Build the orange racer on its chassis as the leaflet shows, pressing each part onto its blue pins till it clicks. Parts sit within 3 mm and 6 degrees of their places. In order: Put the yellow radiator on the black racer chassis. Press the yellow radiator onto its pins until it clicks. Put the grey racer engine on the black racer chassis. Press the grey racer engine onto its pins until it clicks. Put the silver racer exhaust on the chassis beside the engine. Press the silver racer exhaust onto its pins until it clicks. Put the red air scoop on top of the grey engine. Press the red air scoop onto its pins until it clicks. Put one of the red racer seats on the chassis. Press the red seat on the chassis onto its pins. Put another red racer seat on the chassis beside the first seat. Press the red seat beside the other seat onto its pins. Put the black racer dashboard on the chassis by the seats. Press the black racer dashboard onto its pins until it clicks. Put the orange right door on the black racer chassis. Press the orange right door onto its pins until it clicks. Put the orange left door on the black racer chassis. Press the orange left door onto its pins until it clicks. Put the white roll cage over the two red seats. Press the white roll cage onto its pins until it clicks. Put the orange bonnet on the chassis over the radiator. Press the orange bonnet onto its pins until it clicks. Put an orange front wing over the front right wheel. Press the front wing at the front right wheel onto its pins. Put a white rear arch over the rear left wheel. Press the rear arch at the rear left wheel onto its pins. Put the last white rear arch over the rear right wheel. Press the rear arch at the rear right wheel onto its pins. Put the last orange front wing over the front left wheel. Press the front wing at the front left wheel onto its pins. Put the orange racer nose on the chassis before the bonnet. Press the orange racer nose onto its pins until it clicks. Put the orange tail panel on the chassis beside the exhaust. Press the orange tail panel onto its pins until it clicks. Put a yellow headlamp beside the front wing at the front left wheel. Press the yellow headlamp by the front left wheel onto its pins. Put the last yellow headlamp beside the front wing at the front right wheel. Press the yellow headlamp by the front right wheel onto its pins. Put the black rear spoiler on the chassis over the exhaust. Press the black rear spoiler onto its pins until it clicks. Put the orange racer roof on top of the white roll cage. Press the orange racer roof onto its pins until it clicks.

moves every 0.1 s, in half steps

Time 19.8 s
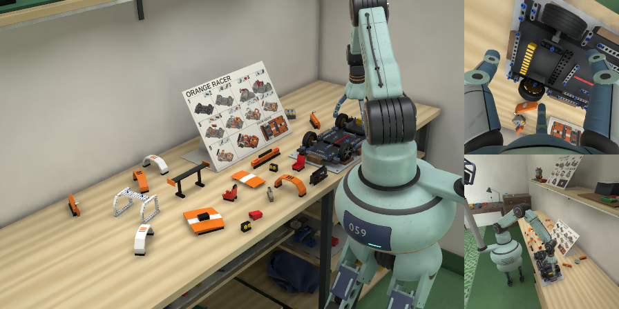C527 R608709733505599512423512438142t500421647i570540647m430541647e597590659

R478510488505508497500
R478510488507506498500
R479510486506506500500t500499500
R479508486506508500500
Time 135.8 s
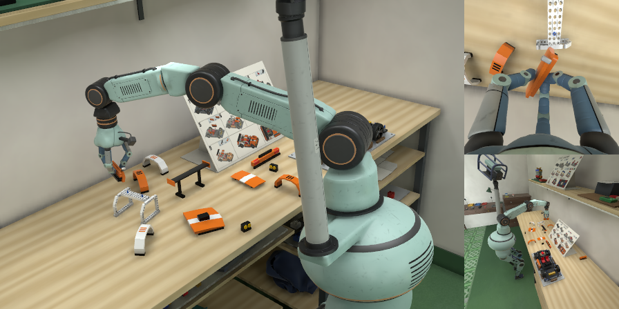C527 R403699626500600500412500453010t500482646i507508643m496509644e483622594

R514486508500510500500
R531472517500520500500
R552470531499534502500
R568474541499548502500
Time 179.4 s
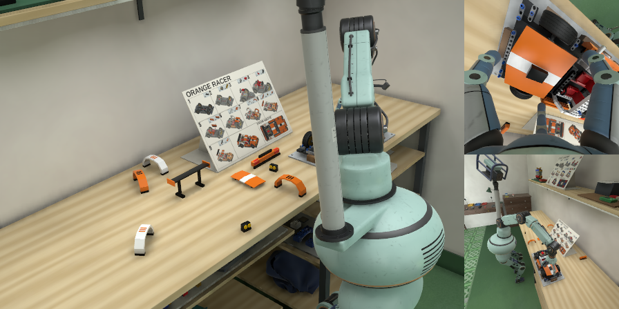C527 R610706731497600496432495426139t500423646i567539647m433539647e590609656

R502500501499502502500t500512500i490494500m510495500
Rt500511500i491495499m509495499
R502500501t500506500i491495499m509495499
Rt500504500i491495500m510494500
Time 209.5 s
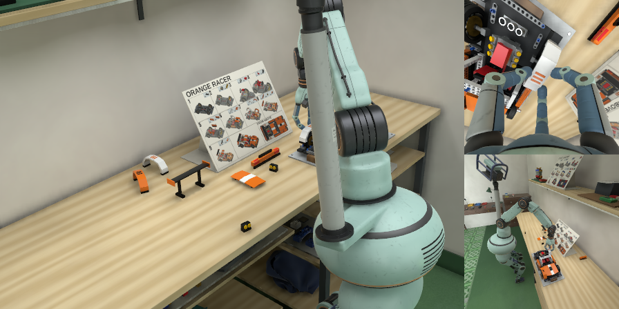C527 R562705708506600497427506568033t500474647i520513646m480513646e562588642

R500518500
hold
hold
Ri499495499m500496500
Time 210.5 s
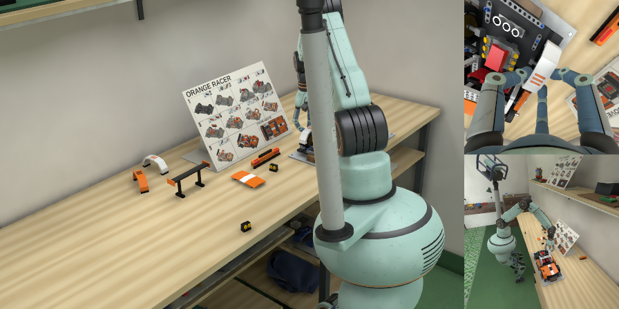C527 R562708708506600497427506568029t500475646i517512645m483512645e562589643

Ri492493496m507494497
R500502500
R500504500
R500504500
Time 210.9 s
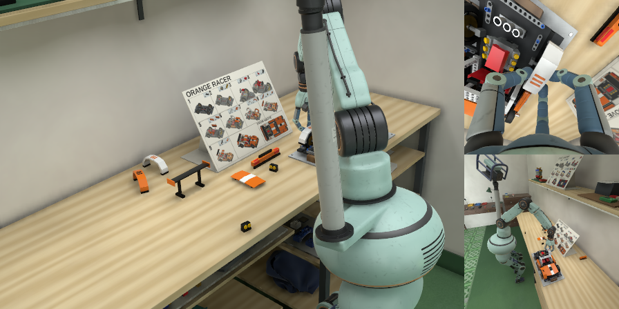C527 R562708708506600497427506568025t500475646i514511644m486512644e562589643

R498504499t500510497i496495498m504495498
R498506499m503496499
R500506500t500507498
R500506500t500508497i498496499m503496499
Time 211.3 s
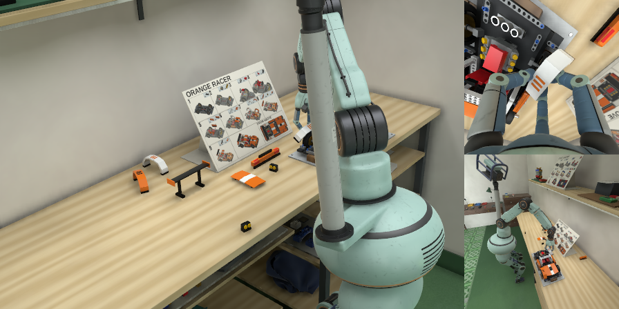C527 R562709708506600498427506568014t500481645i510508642m490508642e562589643

R500508500
Rt500507498i499497501m501497500
Ri499498501
Rt500506498
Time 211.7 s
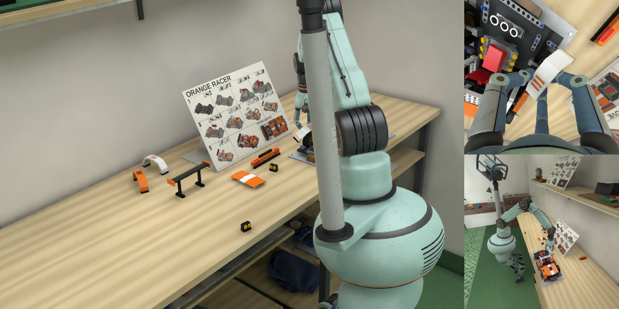C527 R562709709506600498427506568013t500480646i510507642m490507642e562589643

Rt500505498i502499502m499499501
R502506499500500500500t500503499i504501503m497500502
R500500500t500502499i505501503m495501502
hold
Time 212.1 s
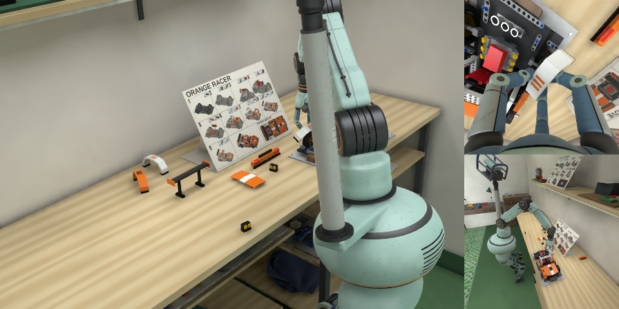C527 R562709708506600498427505568015t500480646i510508642m489508643e562589643

Rm497500501
hold
hold
R500492500t500502499i505502502m496500501
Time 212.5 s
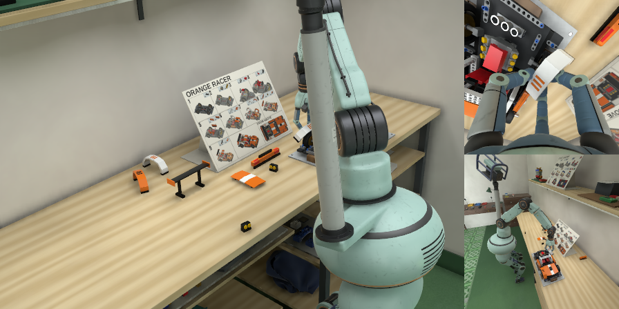C527 R562708708506600498427506568017t500480646i511508643m487509644e562589643

R500480500t500500501i507503503m494501502
R500474500t500500501
R499474502t500501500m496500502
R499474502
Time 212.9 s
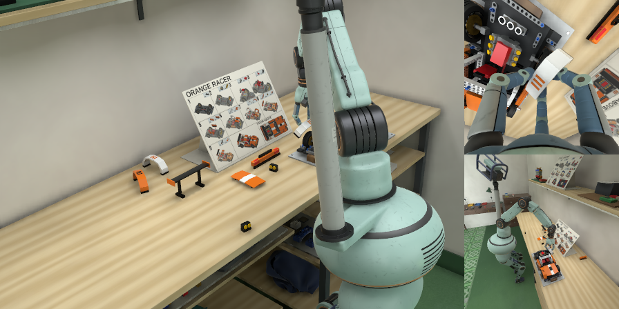C527 R561703709506600498427506568025t500479647i516511646m483511646e562587641

R500474500m499500500
R502474501t500501499
R502476501
R500486500
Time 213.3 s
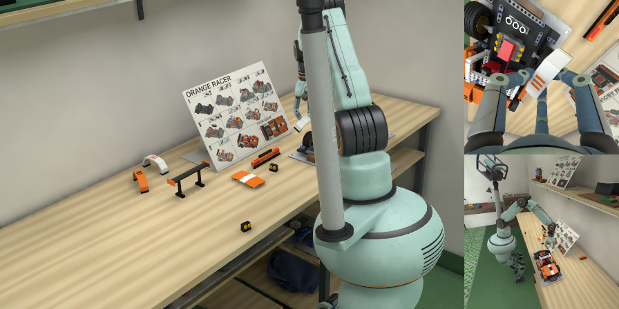C527 R562698709506600498427506568025t500479647i516511646m483511646e562584639

Rt500503499i499498500m501498500
Rt500506498i496496498m504496498
Ri495495498m505496498
R499498498i497497498m503497498
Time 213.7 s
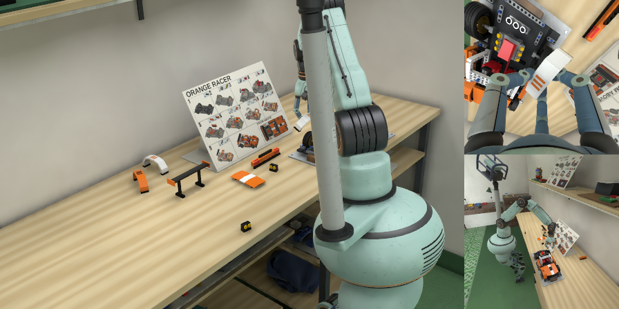C527 R562697709506600498427506568020t500480646i514509645m486509645e562584639

R496480484497500497500t500504499i500498500m501499500
R491462466493500494500t500503499i501499500m499499500
R483460439489500489500t500502499i502500501m498500501
R476466415484500483500i502500501
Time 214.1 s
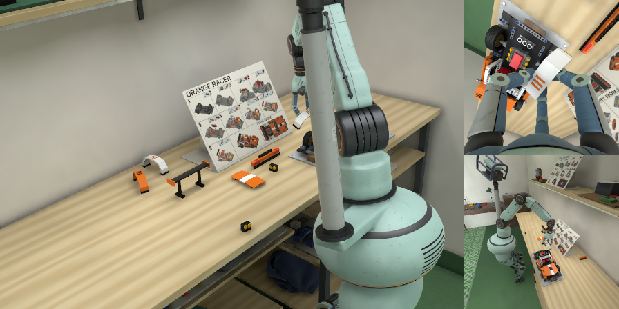C527 R559690698512599492427514567021t500480647i514510645m485510645e560579633

R472478403482500481500i502500501m498500501
R472492399481500480500t500501500
R472512397479500480500
R472530399478500482500i502499500m498499500
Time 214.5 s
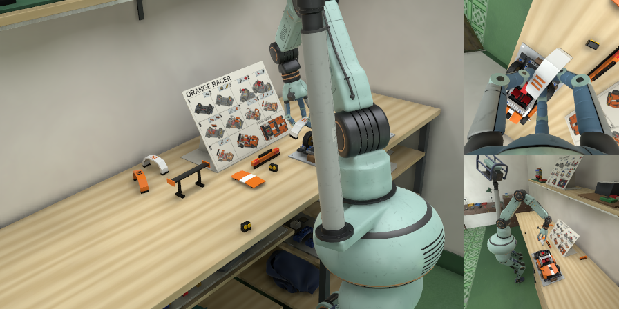C527 R553690676527594478431534563023t500479647i515510646m485511646e554574625

R472548405480500482500
R476564415482500483500
R482578435485502486500
R489584458488502491500m498500501
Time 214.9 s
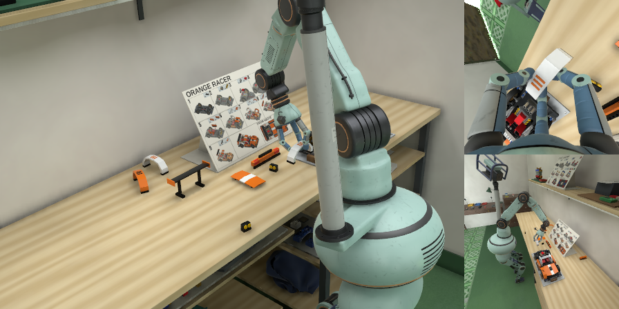C527 R549705659537587467436550559023t500479647i516510646m484510645e546580628

R494576478491500494500
R496558491495500496500
R499532498
hold
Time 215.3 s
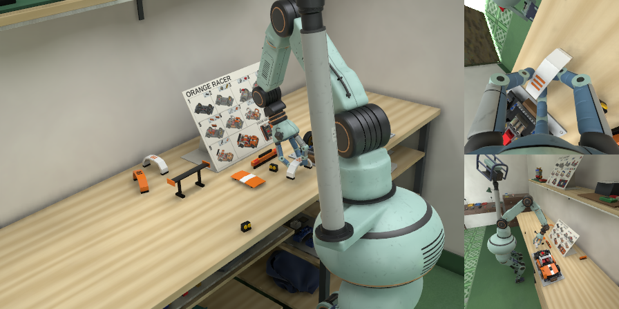C527 R548715657540585464438553557024t500479647i516510646m483511646e541589635

hold
hold
R499514502
R499526502
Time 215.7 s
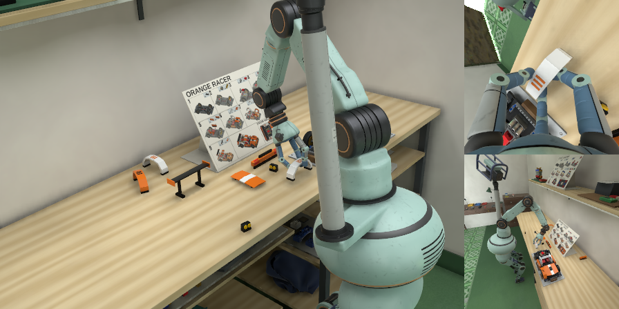C527 R548717657539585464438553557024t500479647i516510646m483511646e541590636

R500522500
R500514500
Rt500499500i504501501m497501501
R500502500t500494500i508503501m493503501
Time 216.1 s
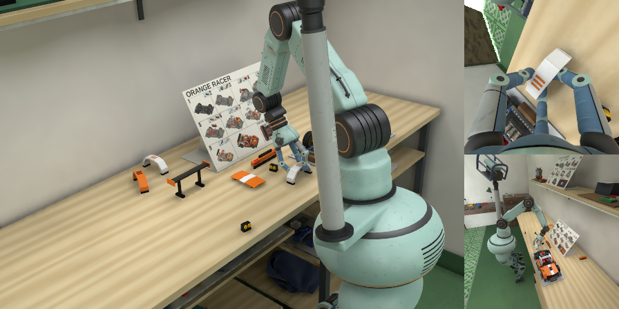C527 R548720657539585464437553557026t500478647i517511646m483511646e540592637

Rt500491500i511505501m490504501
Rt500492500m492504500
hold
hold
Rm499500500
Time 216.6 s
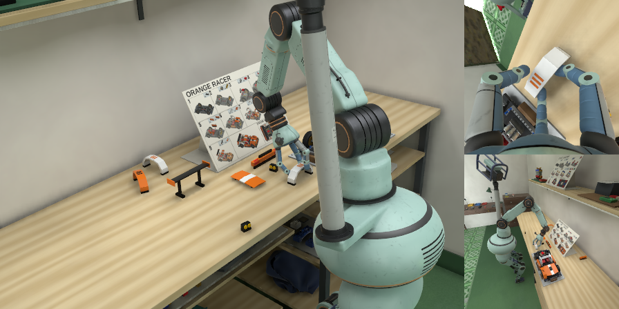C527 R548720657539585464437553557046t500469647i527516647m474516647e540592637

hold
R497500503
R495500505t500495500i504502500m495503500
R492500506t500493500i506503500m494504500
R492500508
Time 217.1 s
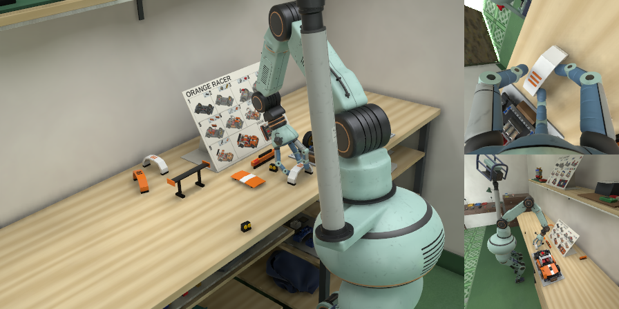C527 R547720658539585464437553557053t500465647i530517647m470517647e540592638

R492500508
R492498506
R489486509
R486472515
